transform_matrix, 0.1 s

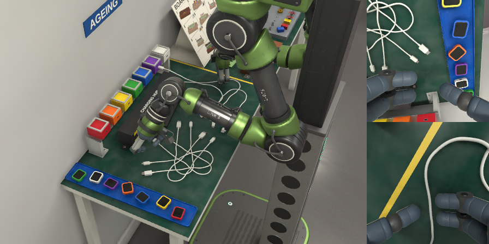R 304 -290 13, 3 -4 -100, -62 78 -6, 17, tips 0 -17 129, 12 16 130, -12 16 131. L 314 286 173, 19 -6 -98, 29 96 0, 25, tips 0 22 130, 12 -21 131, -12 -21 131. Base. Camera -217 1102 1292, 31 -62 -72, -90 -44 0
right matrix: -0.781 -0.624 0.034 0.304 -0.625 0.780 -0.044 -0.290 0.001 -0.055 -0.998 0.013; gripper: 0.017; thumb: 0.000 -0.017 0.129; index: 0.012 0.016 0.130; middle: -0.012 0.016 0.131
left matrix: -0.937 0.294 0.190 0.314 0.288 0.956 -0.058 0.286 -0.199 0.001 -0.980 0.173; gripper: 0.025; thumb: 0.000 0.022 0.130; index: 0.012 -0.021 0.131; middle: -0.012 -0.021 0.131
base: 0.000 0.000 0.000

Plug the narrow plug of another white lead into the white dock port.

right matrix: -0.781 -0.624 0.035 0.304 -0.625 0.779 -0.044 -0.289 0.000 -0.056 -0.998 0.000; index: 0.012 0.017 0.130; middle: -0.012 0.017 0.130
left matrix: -0.937 0.294 0.191 0.315 0.288 0.956 -0.057 0.285 -0.199 0.001 -0.980 0.173
